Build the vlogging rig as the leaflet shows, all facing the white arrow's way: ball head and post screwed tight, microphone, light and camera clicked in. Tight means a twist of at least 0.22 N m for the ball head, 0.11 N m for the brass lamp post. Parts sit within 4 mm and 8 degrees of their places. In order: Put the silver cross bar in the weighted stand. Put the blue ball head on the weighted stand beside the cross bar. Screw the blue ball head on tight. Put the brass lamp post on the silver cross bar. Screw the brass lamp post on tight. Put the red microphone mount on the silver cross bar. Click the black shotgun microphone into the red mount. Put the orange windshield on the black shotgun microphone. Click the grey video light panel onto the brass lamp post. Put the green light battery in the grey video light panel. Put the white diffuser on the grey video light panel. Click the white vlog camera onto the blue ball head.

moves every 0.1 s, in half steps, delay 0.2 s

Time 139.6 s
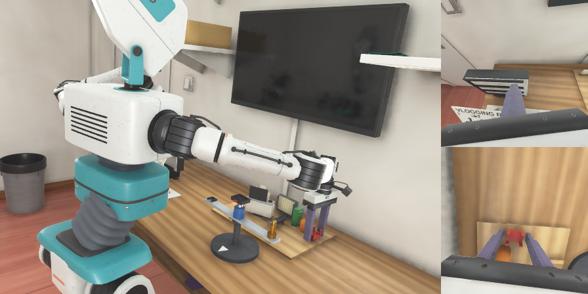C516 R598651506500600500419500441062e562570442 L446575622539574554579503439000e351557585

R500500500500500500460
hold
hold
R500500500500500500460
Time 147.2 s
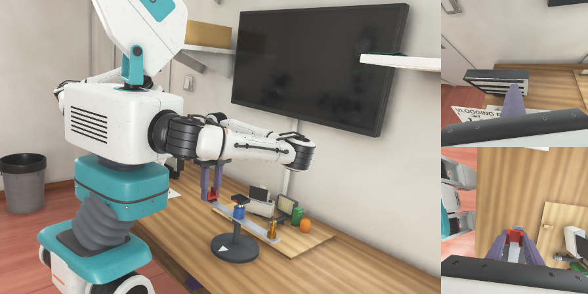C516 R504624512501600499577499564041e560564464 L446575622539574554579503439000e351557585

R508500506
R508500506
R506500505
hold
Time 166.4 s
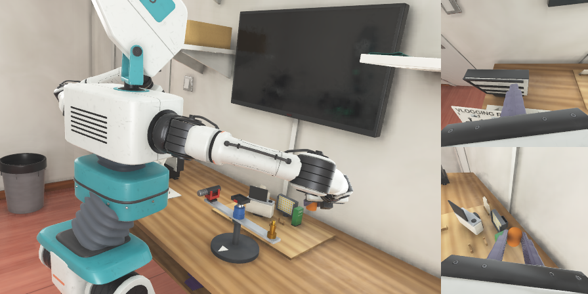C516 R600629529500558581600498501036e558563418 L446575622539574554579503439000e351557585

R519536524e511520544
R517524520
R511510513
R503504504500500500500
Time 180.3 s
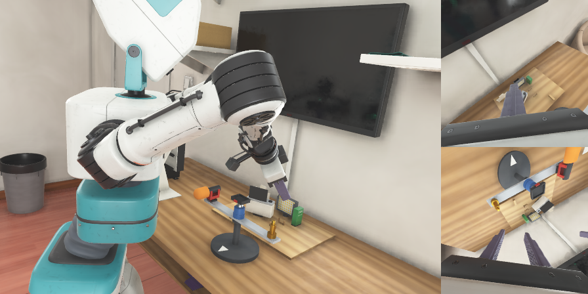C516 R555591465544571556476450583054e512515359 L551575548566574511514503401000e458557588

hold
hold
hold
hold
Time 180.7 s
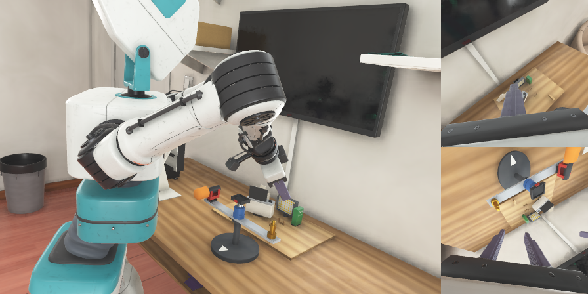C516 R555591465544571556476450583054e512515359 L551575548566574511514503401000e458557588

hold
hold
R501488494501504503500 L505494503503502502500
R505476484502510504500 L513492505510506503500
R508476470504522509500 L518508508518512506500
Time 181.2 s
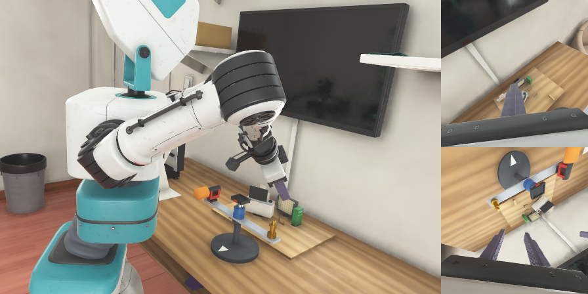C516 R555591465544571555476450583054e512515359 L551575548566574511514503401000e458557588

R510484459507536516500 L525532513523518509540
R513490450511550520500e483492485 L536558517528528516540
R516494445515560523500e483492485 L548578521533536522540
R517496440518562520500e484498484 L553592520527544525529
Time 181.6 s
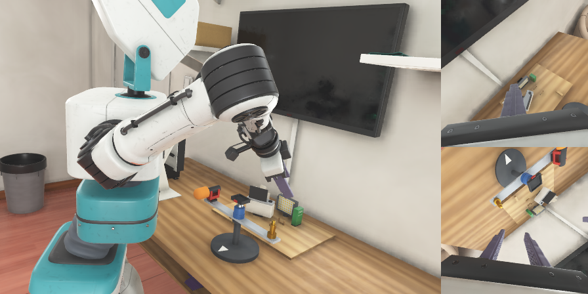C516 R556586457549572549499445583054e508513355 L556579550563576514502517402002e462558587

R517498440521562519500e488502481 L555600516516552528500
R518500438522562518500e488504481 L551598512502554529500
R517502440524562514500e488506481 L547594507488554528500
R516502442525560513500e490510478 L542588504478552522500
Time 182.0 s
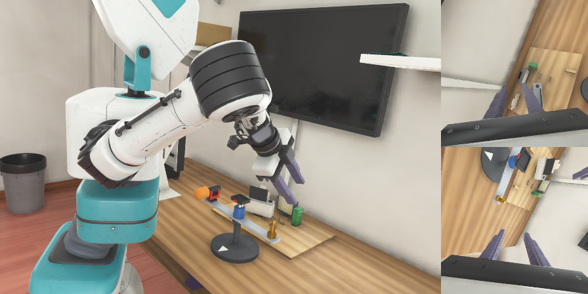C516 R560585444557575535543437564054e505513351 L567599554550586508463529412042e469562584

R515500444526556511500e491512476 L538580499474548517500
R515500444529556510500e487516474 L534574497474540513500
R514502441532558509500e487520471 L530572492479530508500
R514502441534558509500e484524468 L522560490488518505500
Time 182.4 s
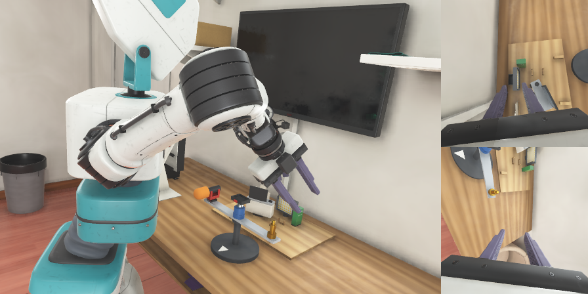C516 R563586432563574523570433526054e503515347 L576618555532592477430507429042e479567578

R513502443537556508500e486534464 L517544487496506500500
R513502443539556509500e488548461 L510526492
R515504444539554509500 L504510498
R515506444540554507500
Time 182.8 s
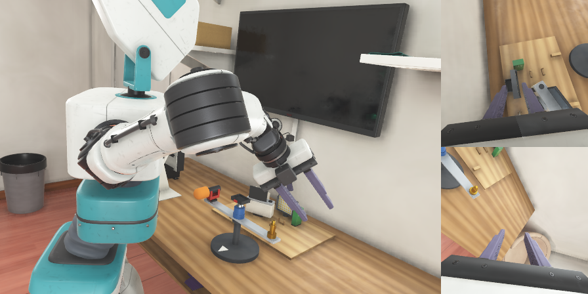C516 R566586419566573516575438476054e499521339 L580630552526590466422499438042e488572570

R514504445540554507500
R513506447542552508500
R513506447543552507500
R513510447543552507500
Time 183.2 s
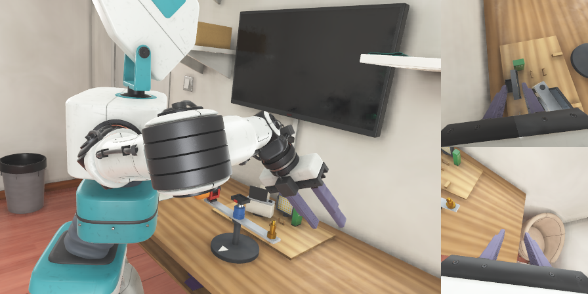C516 R569587407567574511559457431054e495531331 L581630552527590467422500437042e488572570

R512512449542550508500e473526479
R510512455538544506500
R510514464530536504500
R506522474519522504500
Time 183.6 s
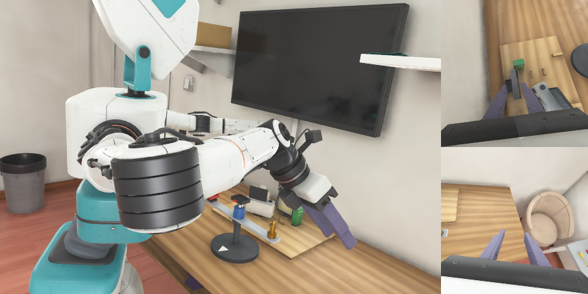C516 R572589395566574509528487405054e489538325 L581630552527590467422500437042e488572570

R504526481510510503500
R502520489504504500500
hold
hold
